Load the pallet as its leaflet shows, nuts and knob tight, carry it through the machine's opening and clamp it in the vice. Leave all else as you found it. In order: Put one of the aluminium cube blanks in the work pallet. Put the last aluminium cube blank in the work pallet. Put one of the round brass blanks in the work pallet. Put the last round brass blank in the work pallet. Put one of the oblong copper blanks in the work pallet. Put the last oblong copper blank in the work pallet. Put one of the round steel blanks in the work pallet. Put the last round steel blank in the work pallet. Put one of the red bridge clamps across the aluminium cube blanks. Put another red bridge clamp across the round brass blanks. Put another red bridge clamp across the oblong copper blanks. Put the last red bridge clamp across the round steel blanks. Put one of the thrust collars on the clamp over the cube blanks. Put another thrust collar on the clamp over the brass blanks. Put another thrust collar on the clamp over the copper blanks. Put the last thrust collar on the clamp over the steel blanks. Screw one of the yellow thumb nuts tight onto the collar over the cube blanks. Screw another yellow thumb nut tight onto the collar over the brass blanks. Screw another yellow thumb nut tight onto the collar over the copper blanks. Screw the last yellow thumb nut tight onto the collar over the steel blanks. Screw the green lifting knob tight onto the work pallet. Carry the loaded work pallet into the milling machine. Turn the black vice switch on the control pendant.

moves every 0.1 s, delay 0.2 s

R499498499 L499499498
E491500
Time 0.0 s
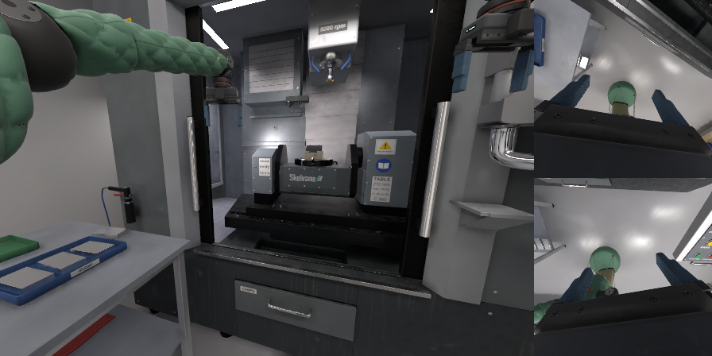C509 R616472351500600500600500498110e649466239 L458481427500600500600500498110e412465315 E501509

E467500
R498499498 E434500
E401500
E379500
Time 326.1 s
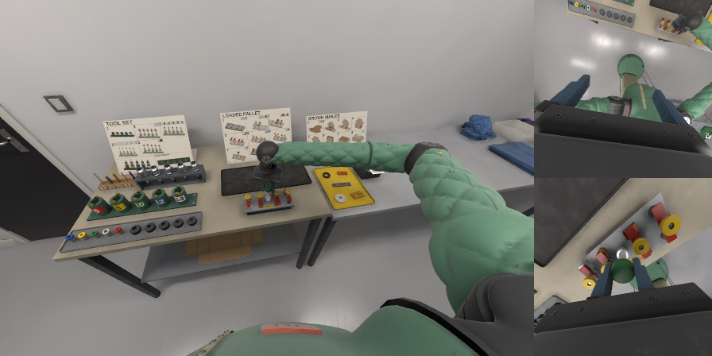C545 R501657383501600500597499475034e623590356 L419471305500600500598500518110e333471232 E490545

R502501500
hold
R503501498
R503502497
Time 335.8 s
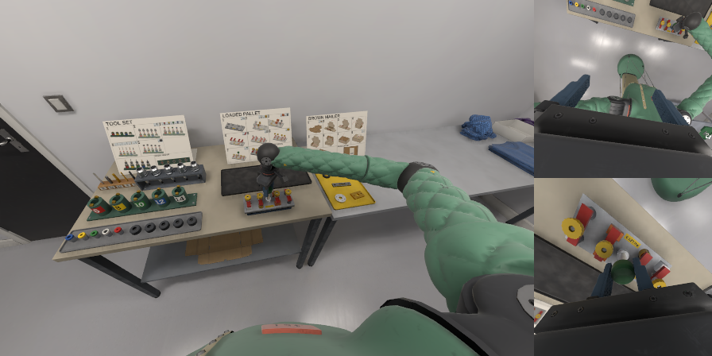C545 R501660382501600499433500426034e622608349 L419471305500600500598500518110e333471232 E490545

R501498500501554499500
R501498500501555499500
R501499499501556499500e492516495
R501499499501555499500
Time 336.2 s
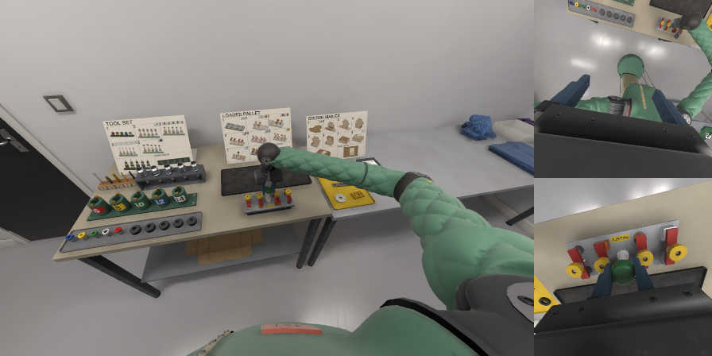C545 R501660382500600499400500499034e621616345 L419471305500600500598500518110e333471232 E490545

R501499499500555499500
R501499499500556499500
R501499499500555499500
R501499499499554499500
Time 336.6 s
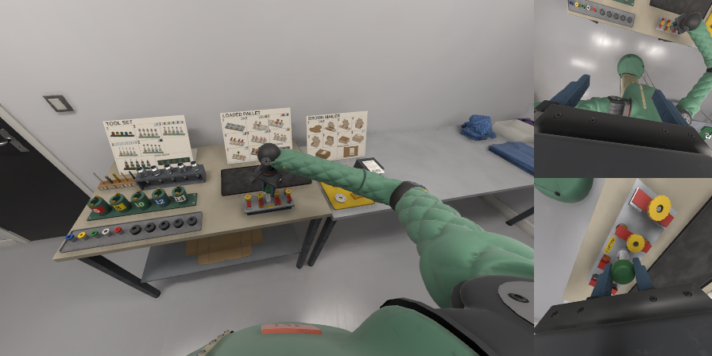C545 R501660383500600500433500574034e619624341 L419471305500600500598500518110e333471232 E490545

R501499499499552500500
R501499499499532500500
R501499499499511500500
hold
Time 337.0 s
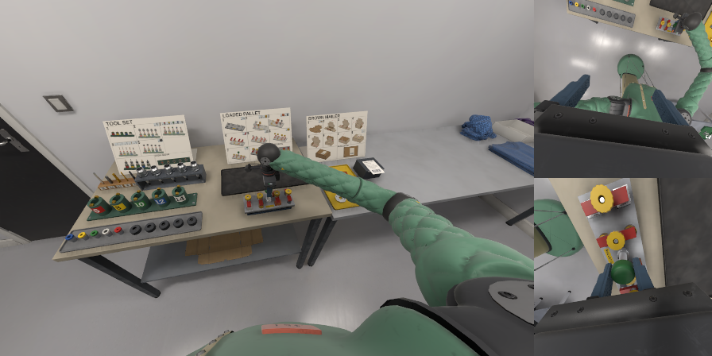C545 R501660383501600500496500600034e616631338 L419471305500600500598500518110e333471232 E490545

hold
R501498498499477500513
R501498498499453500500
R501498499499445500500
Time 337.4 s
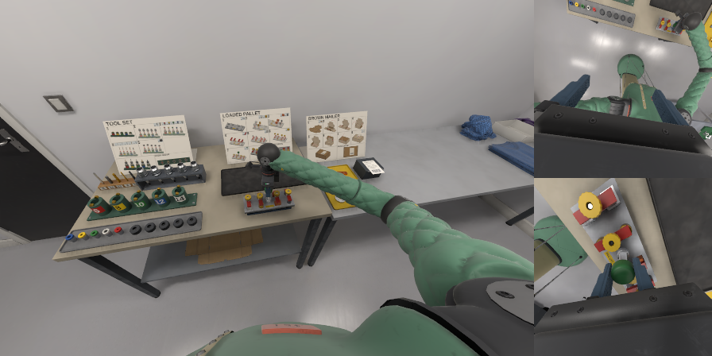C545 R501660383501600500502500600034e616631338 L419471305500600500598500518110e333471232 E490545

R501498499499444501500
R501499499499444501500
R501499499499445501500
R501498499499445501500
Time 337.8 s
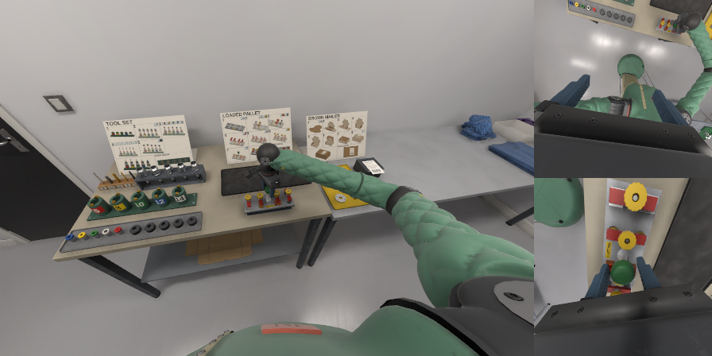C545 R501660382501600499428501570047e619621343 L419471305500600500598500518110e333471232 E490545

R502498500500445501500
R502499499500445501500
R501499499500446501500
R501498499499445500500
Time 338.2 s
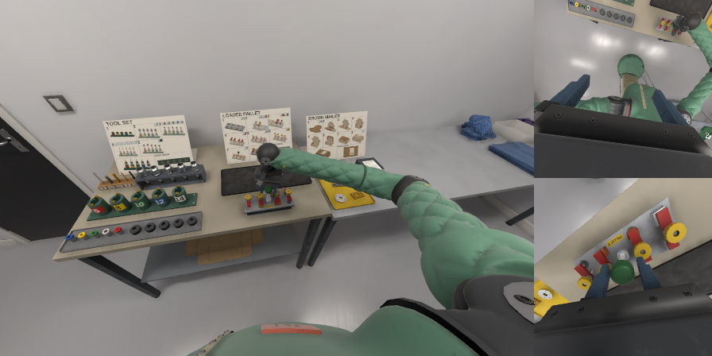C545 R501660383501600499400501504047e621615346 L419471305500600500598500518110e333471232 E490545

R501498499499444500500
R501498499500444501500
R501498499500445501500
R501499499499445501500
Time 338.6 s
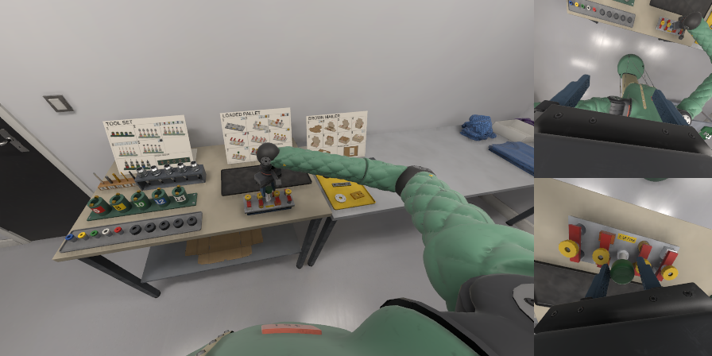C545 R501660382501600499429500430047e622607349 L419471305500600500598500518110e333471232 E490545

R501498499499445501500
R501498499500446501500e498483508
R501499499500444501500
R501499499499445501500
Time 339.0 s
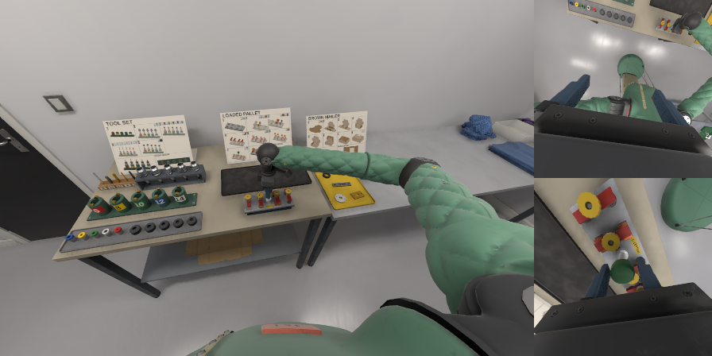C545 R501660382501600499514499401047e623599353 L419471305500600500598500518110e333471232 E490545

R501499499499445500500
R501498500500446500500
R501498499500444501500
R501498499499444501500
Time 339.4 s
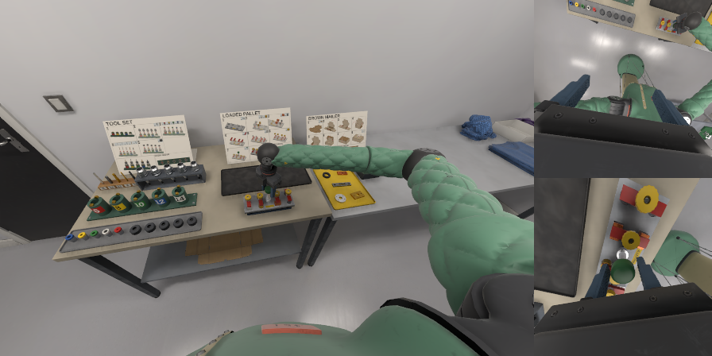C545 R501660382501600499582498443047e623593355 L419471305500600500598500518110e333471232 E490545

R501499499499445500500
R501499499500444501500
R501498499500446501500
R502498499499445500500
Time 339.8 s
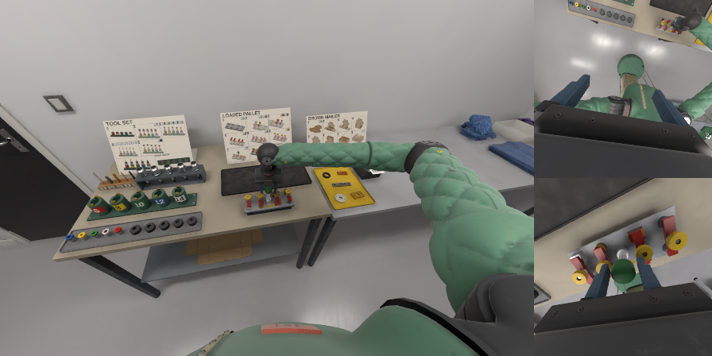C545 R501660382501600499597499523047e623587357 L419471305500600500598500518110e333471232 E490545

R501499499499453500460
R501499500500490500460
R501498499501532500460e497505500
R501499498501552500465
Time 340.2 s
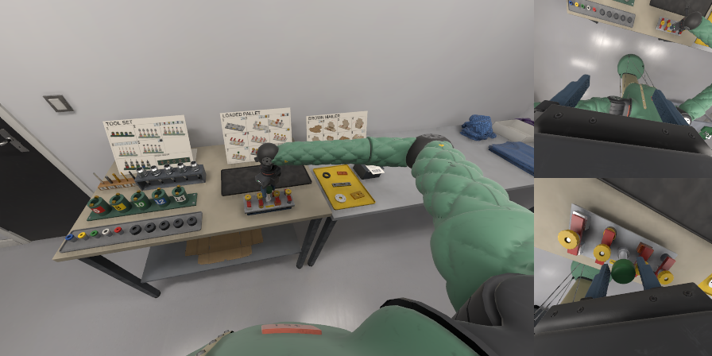C545 R501660382501600499561500579047e623584358 L419471305500600500598500518110e333471232 E490545

R501499499501557499500
R501499498501557499500
R501499498501555499500
R501499498500556499500
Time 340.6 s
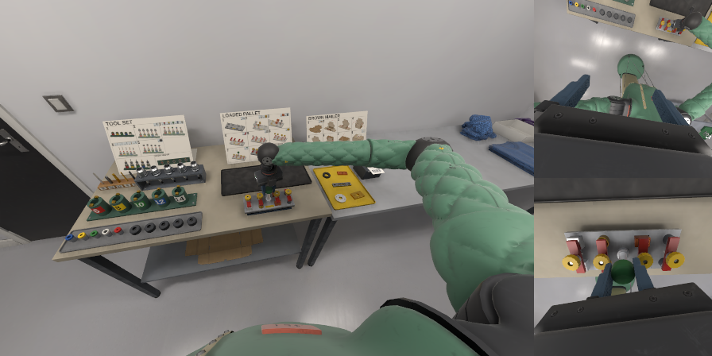C545 R501660382500600499598500518034e623589356 L419471305500600500598500518110e333471231 E490545

R501499498500555499500
R501499498500557498500
R501499498500555498500
R500499498500555499500e494512499
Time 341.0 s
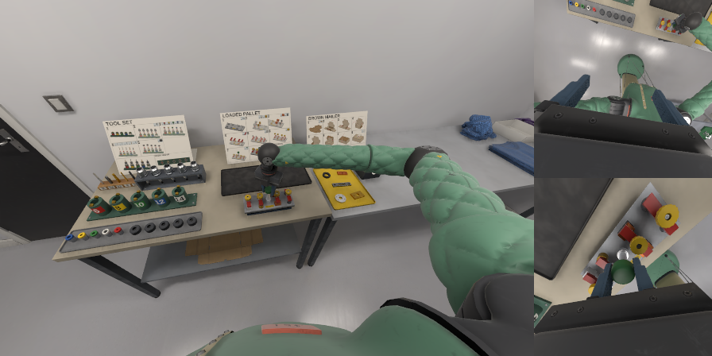C545 R501660382500600499586500448034e624593354 L419471305500600500598500518110e333471231 E490545

R500499498499556499500
R500499499499556499500
R500499499499556499500
R500499499500556499500
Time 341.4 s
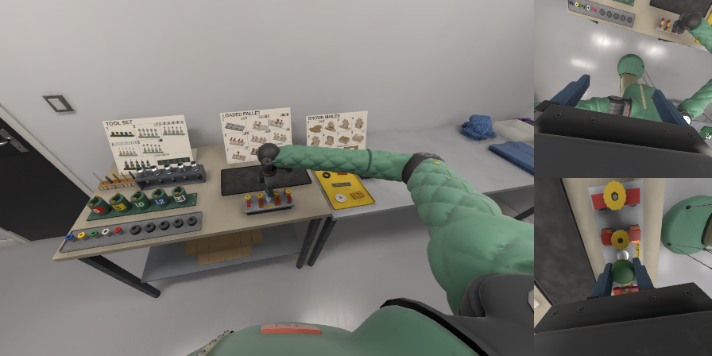C545 R501660382500600500509500400034e623600352 L419471305500600500598500518110e333471232 E490545

R500499499500556500500
R500499499500555500500
R500499499500557500500
R500499499501557500500
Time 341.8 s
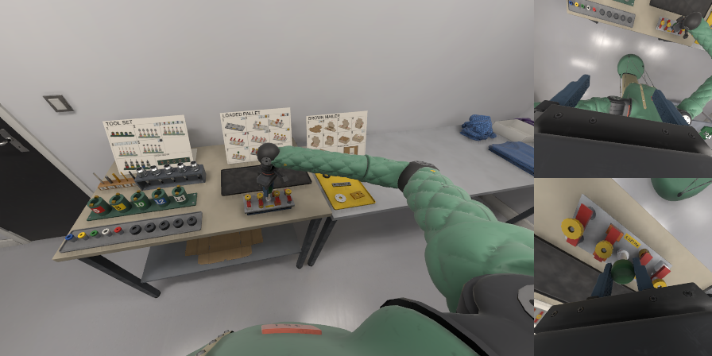C545 R501660382501600499442500419034e623605350 L419471305500600500598500518110e333471232 E490545

R500499499501557499500
R501499499500555499500
R501499499500556499500
R501499499500555498500
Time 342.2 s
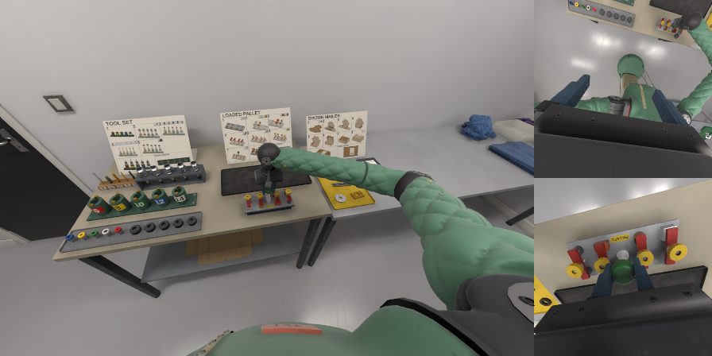C545 R501660382500600499400500500034e621615345 L419471305500600500598500518110e333471232 E490545

R501499499500556498500
R501499499500555498500e489518494
R501499499500556499500
R501499499499556499500
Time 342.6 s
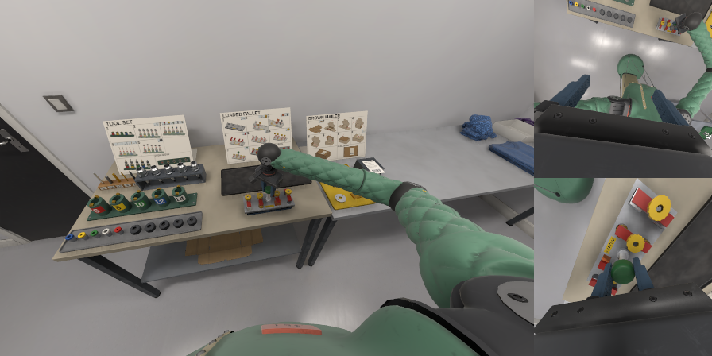C545 R501660383500600500425500566034e619622342 L419471305500600500598500518110e333471232 E490545

R501499499499551499500
R501499499499532500500
hold
R501499499499502500500
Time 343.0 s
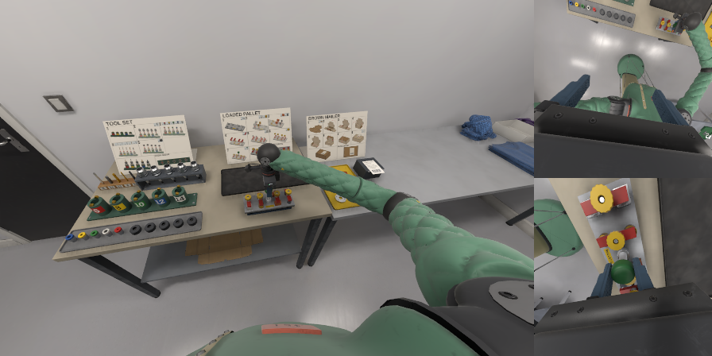C545 R501660383501600500502500600034e615632337 L419471305500600500598500518110e333471232 E490545

hold
hold
R501499499499477501513
R501499499499454501500
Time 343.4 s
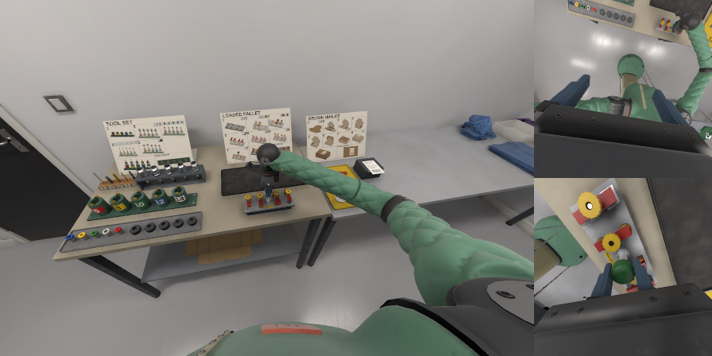C545 R501660383501600500507500600034e615632338 L419471305500600500598500518110e333471232 E490545

R501499499499445500500
R501499499499443500500
R501498499499444501500
R501498499499445501500
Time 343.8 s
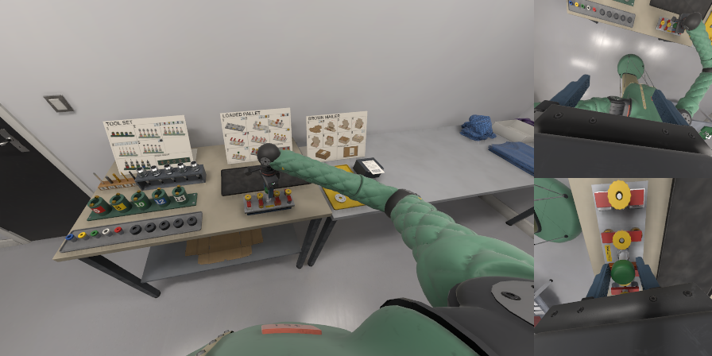C545 R501660383501600499445501583047e618623342 L419471305500600500598500518110e333471232 E490545

R502498499499444501500
R502498499500445501500
R501499499500445501500
R501499499500444501500
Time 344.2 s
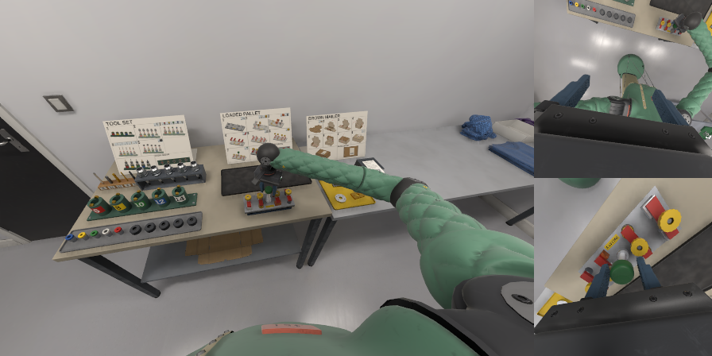C545 R501660383501600499403501526047e620617345 L419471305500600500598500518110e333471232 E490545

R501498499499445501500
R501498499499445501500
R501498499500445501500
R501499499500445501500
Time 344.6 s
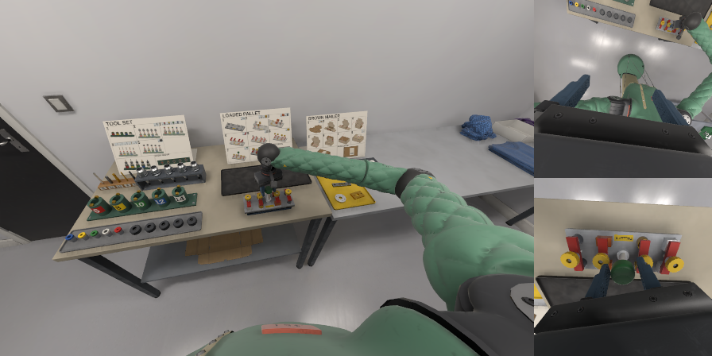C545 R501660383501600499422500438047e622607349 L419471305500600500598500518110e333471232 E490545

R501499499500444501500e499482509
R501498499500445501500
R501498499500444500500
R501499499499444500500
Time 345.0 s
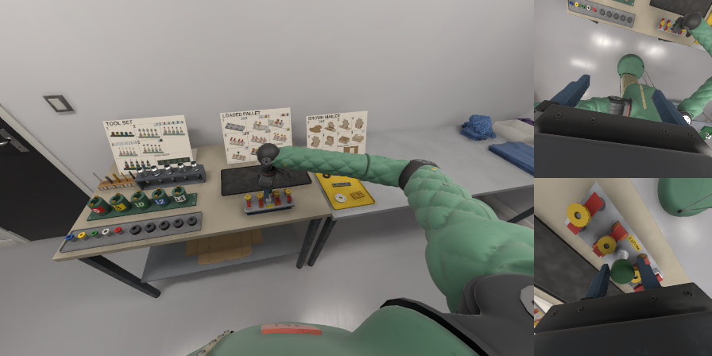C545 R501660383501600499493499400047e623599352 L419471305500600500598500518110e333471232 E490545

R501498499499445501500
R501499499499446501500
R501498499500444501500
R501498499500445501500
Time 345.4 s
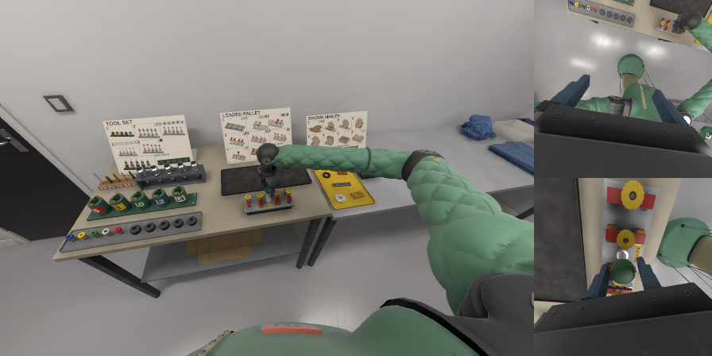C545 R501660382501600499561499421047e623595354 L419471305500600500598500518110e333471232 E490545

R501498499500445501500
R501499499499446500500
R501499499499444500500
R501499499500445501500e496486506
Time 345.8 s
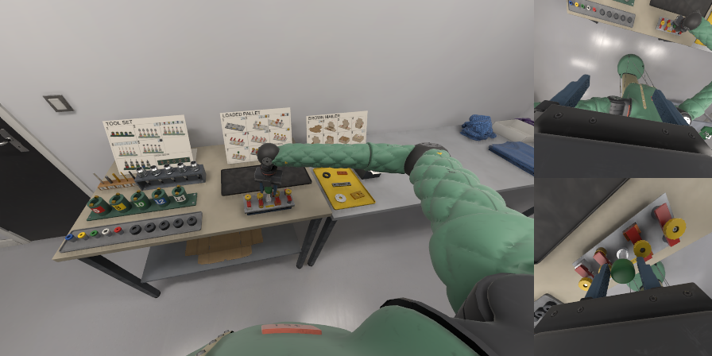C545 R501660382500600499600500502047e623588356 L419471305500600500598500518110e333471232 E490545

R501498500500444501500
R501498500500452500460
R501499499500491500460
R501499498500533500460
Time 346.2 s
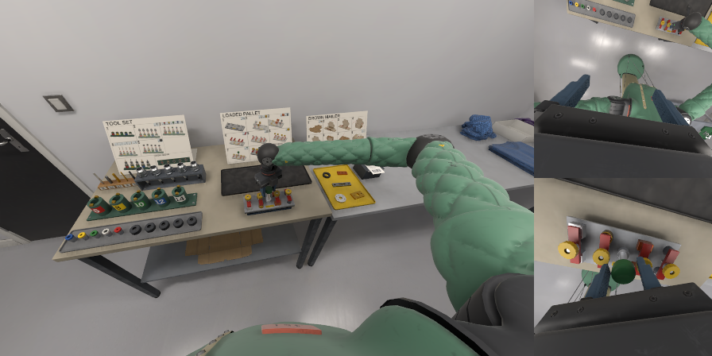C545 R501660383501600499567500575047e622583358 L419471305500600500598500518110e333471232 E490545

R501499498500552500490
R501499498500556500490
R501499498500556499490
R501499498500557499500
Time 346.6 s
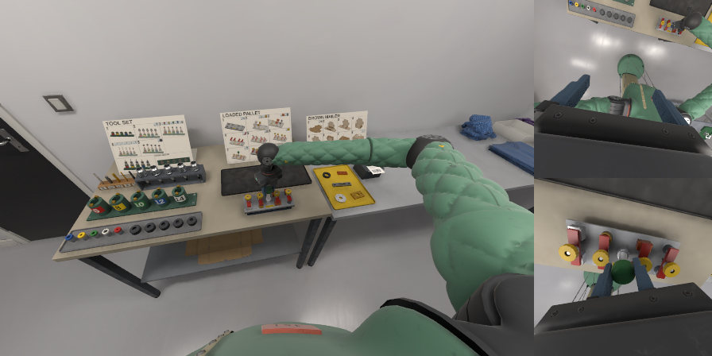C545 R501660382500600499592500539034e623587356 L419471305500600500598500518110e333471231 E490545

R501499498500556499500
R501499498500557499500
R501499498500557498500e495513498
R501499498500556498500
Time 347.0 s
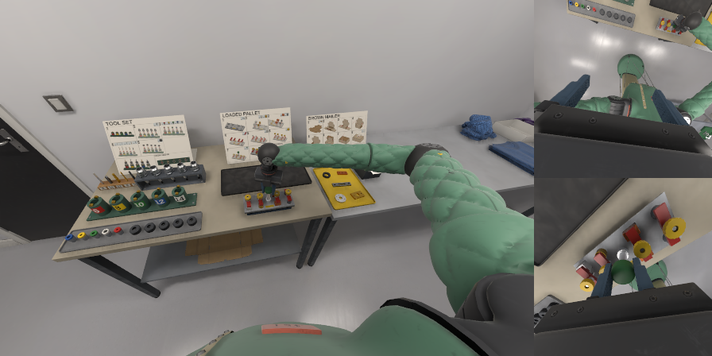C545 R501660382500600499595500468034e624591355 L419471305500600500598500518110e333471231 E490545

R500499498500556498500
R500499498499556499500
R500499498499556499500
R500499499499556499500
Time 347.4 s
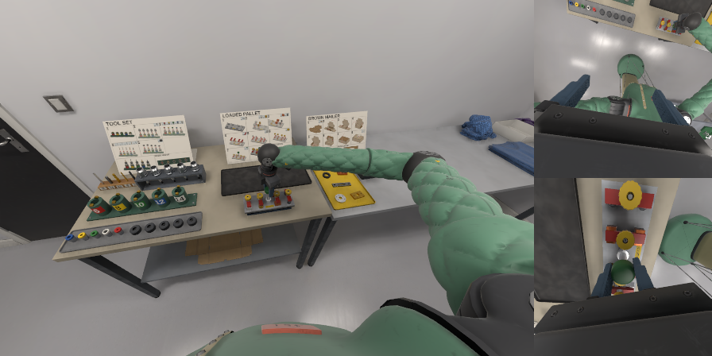C545 R501660382500600500540500408034e623597353 L419471305500600500598500518110e333471232 E490545

R500499499500556500500
R500499499500556500500e495515496
R500499499500556500500
R500499499500557500500
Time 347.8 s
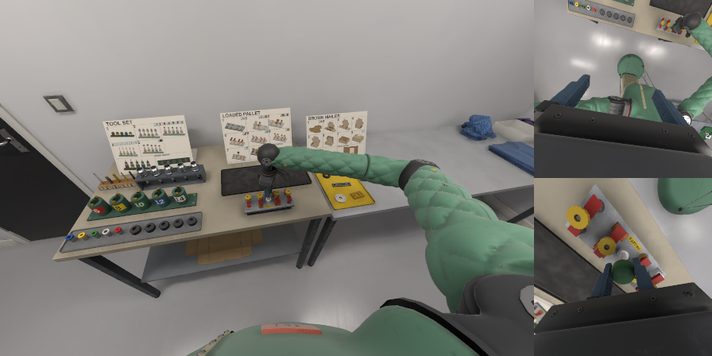C545 R501660382501600499459500409034e623604350 L419471305500600500598500518110e333471232 E490545

R500499499500557499500
R500499499500556499500
R501499499501557499500
R501499500501556499500
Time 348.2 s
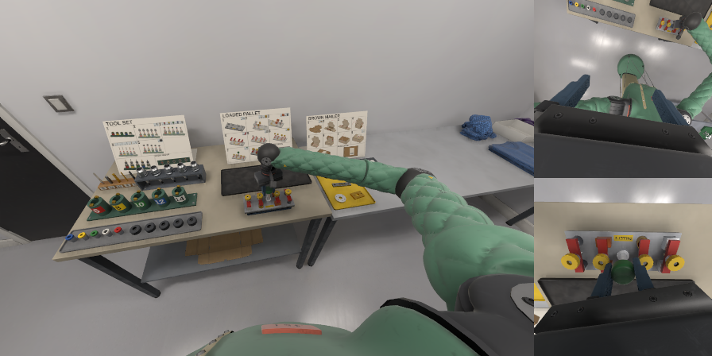C545 R501660382500600499402500478034e621613347 L419471305500600500598500518110e333471232 E490545

R501499500500556499500
R501499499500557498500
R501499499500557498500
R501499499500556499500e489519493
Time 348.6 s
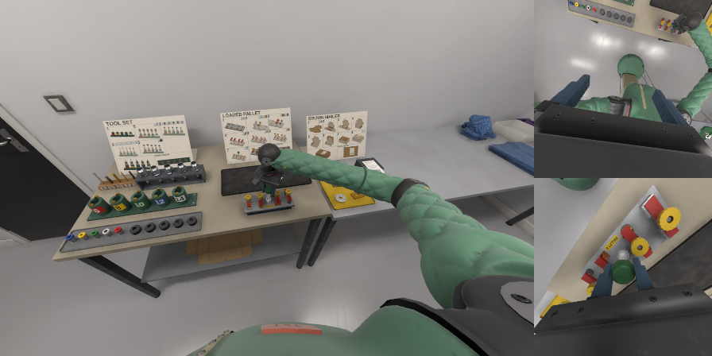C545 R501660382500600499412500548034e620619344 L419471305500600500598500518110e333471232 E490545

R501499499499554499500
R501499499499550499500
R501499499499532500500
R501499499499512500500
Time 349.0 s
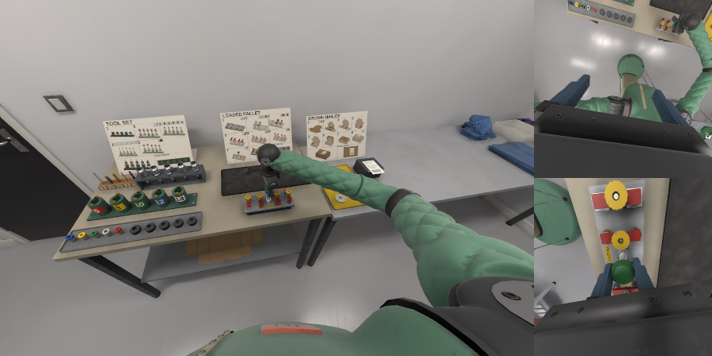C545 R501660383501600500487500599034e616630338 L419471305500600500598500518110e333471232 E490545

hold
hold
R501499498499478500513
R501499498499456501500
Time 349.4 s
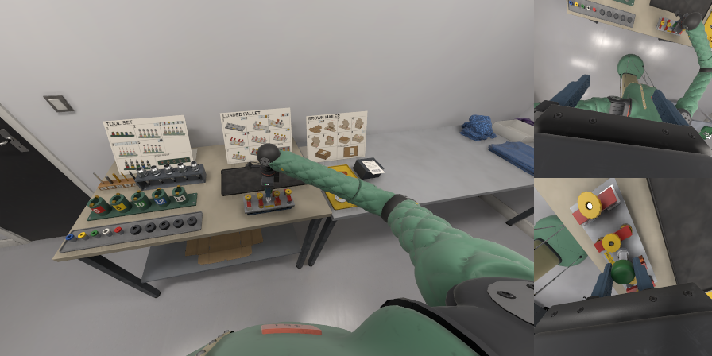C545 R501660383501600500506500600034e615631338 L420471305500600500598500518110e333471232 E490545

R501499499499447501500
R502498499499447500500
R502498499499447500500
R501499499499447501500
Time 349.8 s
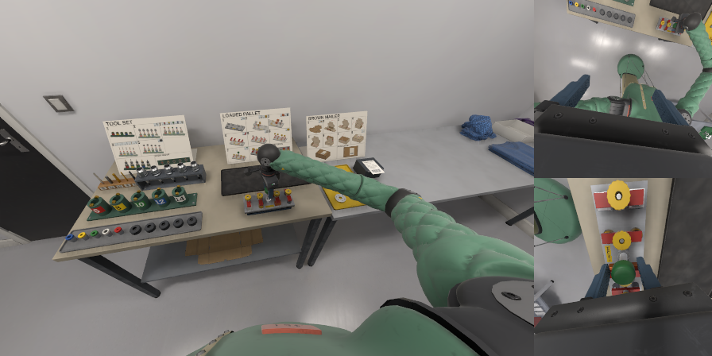C545 R501661383501600499447501585047e619623342 L419471305500600500598500518110e333471232 E490545

R501498499499447501500
R501498500500446501500
R501499499500447501500
R501499499500446501500
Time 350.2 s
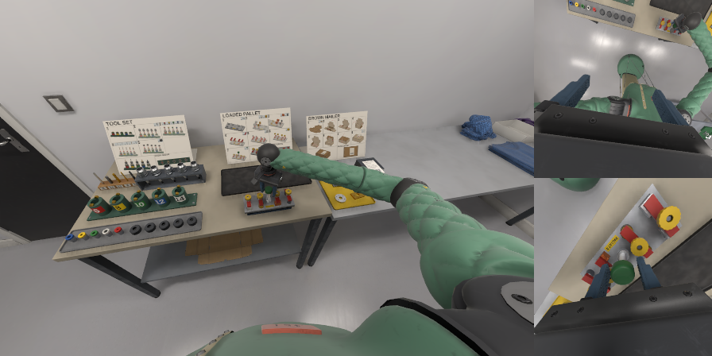C545 R501660382501600499403501522047e621615346 L419471305500600500598500518110e333471232 E490545

R501498499499447501500
R501498499499447501500
R502498500500447501500
R502499499500447501500
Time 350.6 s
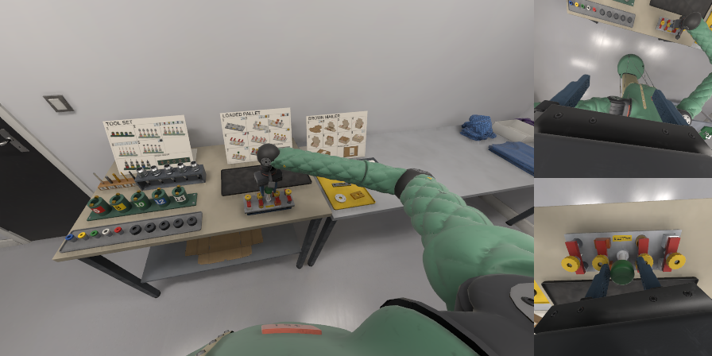C545 R501661382501600499411500454047e622610348 L419471305500600500598500518110e333471232 E490545

R501499499500447501500
R500498499500447501500
R501498499499447501500e498484508
R501498499499448501500
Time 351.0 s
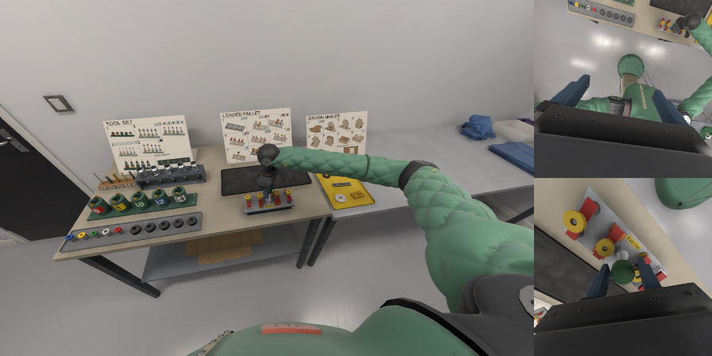C545 R501661382501600499471499404047e623603351 L419471305500600500598500518110e333471232 E490545

R501498499500448501500
R501499499500447501500
R501499499500446500500
R501499499500447500500
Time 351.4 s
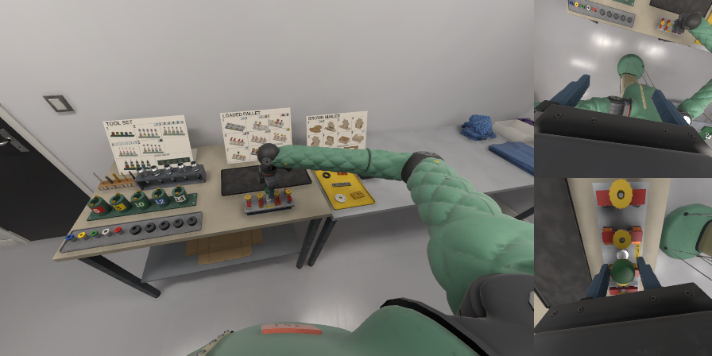C545 R501660382500600499556499417047e623595354 L419471305500600500598500518110e333471232 E490545

R501498499499448501500
R501498499499446501500
R501498500500447501500
R501499499500448501500e496487506
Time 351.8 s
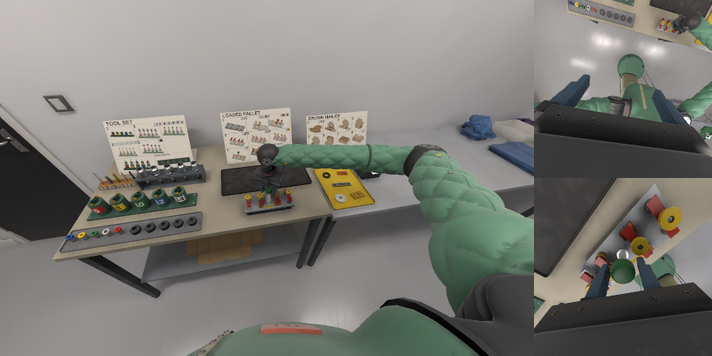C545 R501661382501600499596499473047e623591355 L419471305500600500598500518110e333471232 E490545

R501499499500447500500
R501498499500454500460
R501499499500491500460
R501498499500530500460
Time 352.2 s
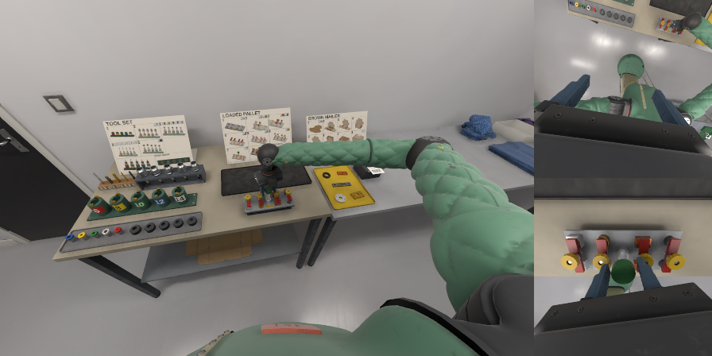C545 R501661382501600499587500550047e623585357 L419471305500600500598500518110e333471232 E490545

R502499499500550500463
R501499499500553500500
R501499499500553499500
R501499498500553499500
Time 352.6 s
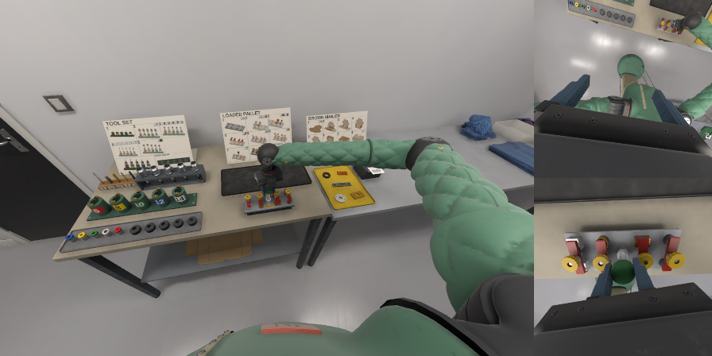C545 R501660382500600499598500518034e623588356 L419471305500600500598500518110e333471231 E490545

R501499498500553499500
R501499499500553499500e496512498
R501499499500553499500
R501499499500554498500
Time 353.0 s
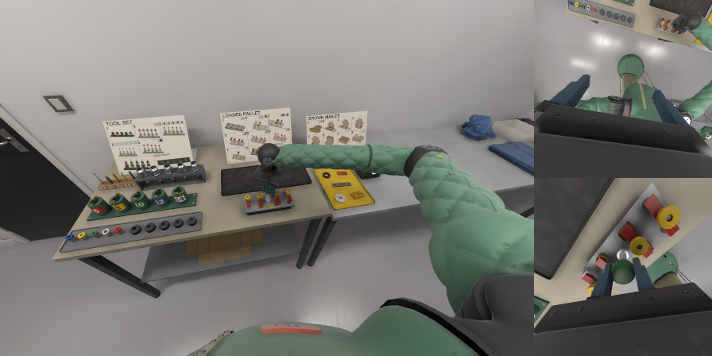C545 R501660382500600499587500450034e624593354 L419471305500600500598500518110e333471232 E490545

R501499499500554499500
R501499499499553499500
R501499499499553499500
R501499499500552499500
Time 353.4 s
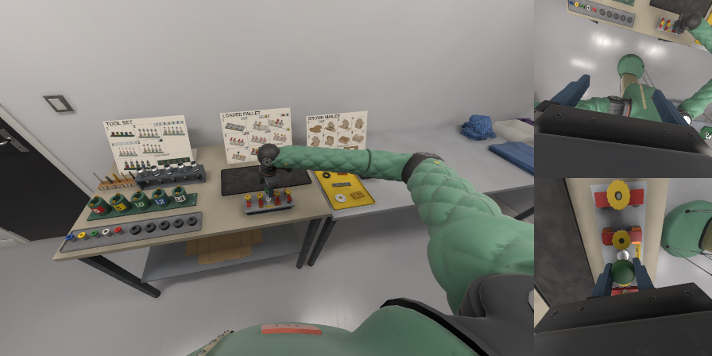C545 R501661383500600500515500401034e623600352 L419471305500600500598500518110e333471232 E490545

R500499499500554500500e495513497
R501499499500553500500
R501499499500554500500
R501499499500553500500
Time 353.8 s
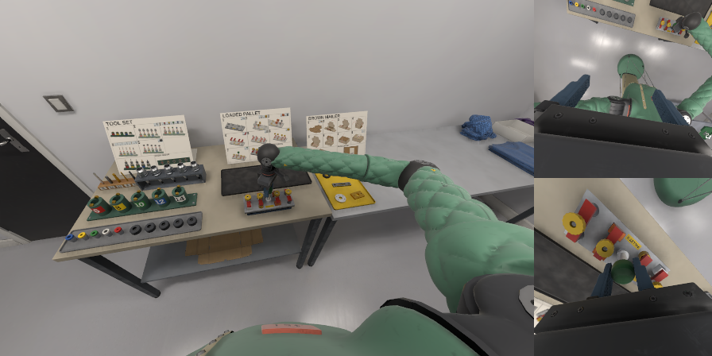C545 R501661382501600499440500420034e623606350 L419471305500600500598500518110e333471232 E490545

R501499499501553499500
R501499499500554499500
R501499499500553499500
R501499499500554498500
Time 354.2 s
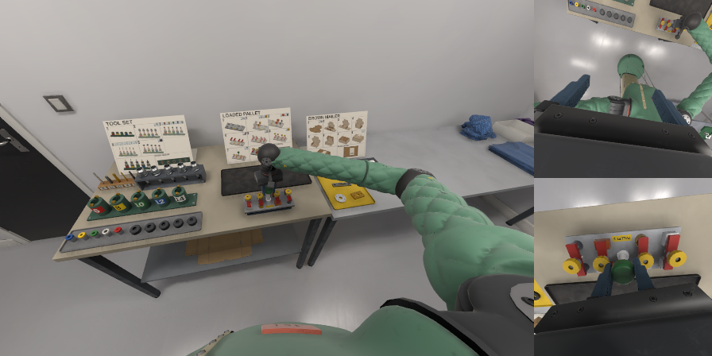C545 R501661382500600499403500477034e622611347 L419471305500600500598500518110e333471232 E490545

R501499499500553498500
R501499499500553498500
R501499499500553498500
R501499499499554499500
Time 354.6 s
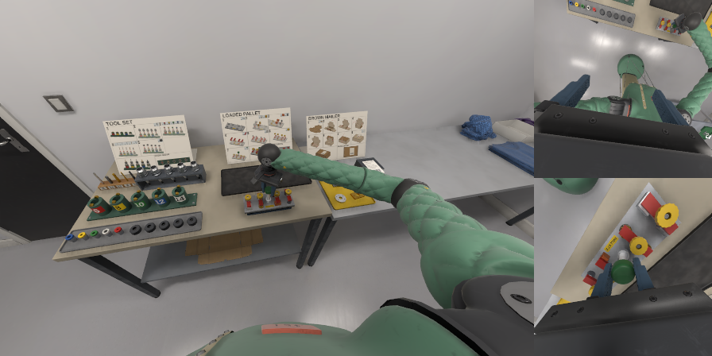C545 R501661382500600499421500561034e620621343 L419471305500600500598500518110e333471232 E490545

R501499499499554499500
R502499499500551499500
R502499499501534499500
R502499499500515500500
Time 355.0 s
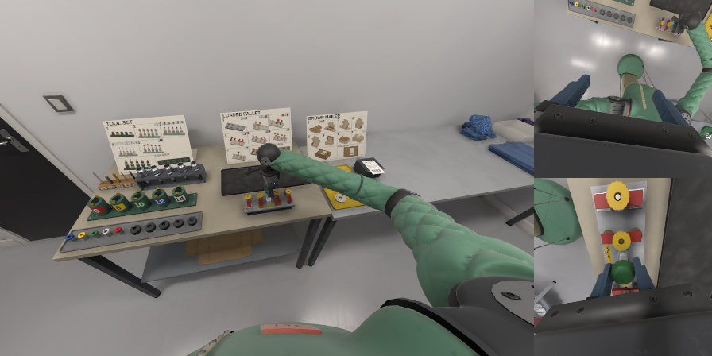C545 R501660382501600498485502599035e616630338 L419471305500600500598499518110e333471232 E490545

hold
hold
R501499499500502500513
hold
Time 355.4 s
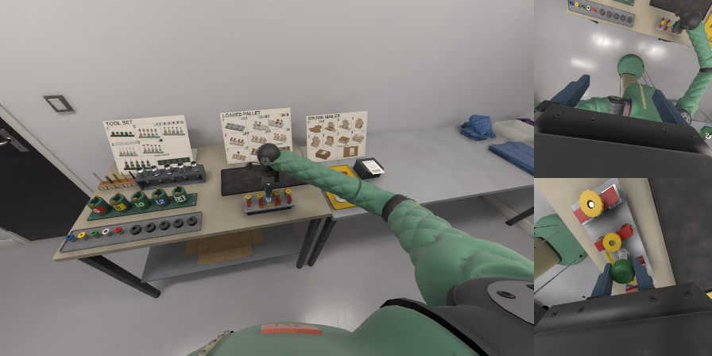C545 R501660383501600499505501600034e616631338 L420471305500600500598500518110e333471232 E490545

hold
hold
R501499499500498500500
R501499499500480501500
